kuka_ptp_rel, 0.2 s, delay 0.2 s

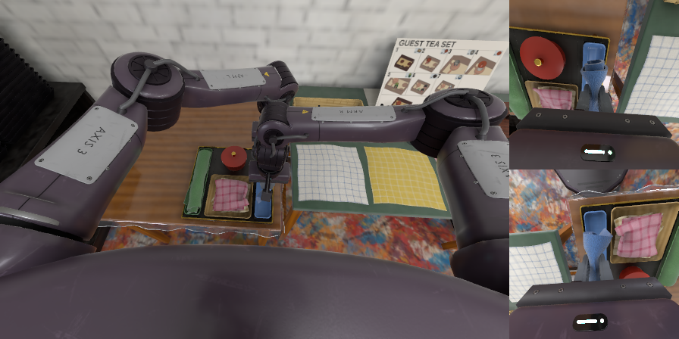R joints 81 18 -102 101 -77 -15 172, 404 -23 834, 6 0 -100, 0 100 0, 16. L joints 88 -5 -115 53 -70 16 -29, 540 -23 834, -5 0 -100, 0 -100 0, 14. Torso joints 734. Base. Head 3 60. Camera 123 2 1427, 49 3 -87, 5 -100 0

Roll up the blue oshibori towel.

R: PTP_REL {A1 -0.02, A2 -0.08, A3 -0.03, A4 -0.01, A5 0.01, A6 -0.05, A7 0.07}
R: GRIP(14.5)
L: PTP_REL {A1 -0.18, A2 0.19, A3 0.40, A4 0.07, A5 -0.22, A6 -0.43, A7 -0.18}
L: GRIP(12.1)
SET_torso({t1 -16.0})
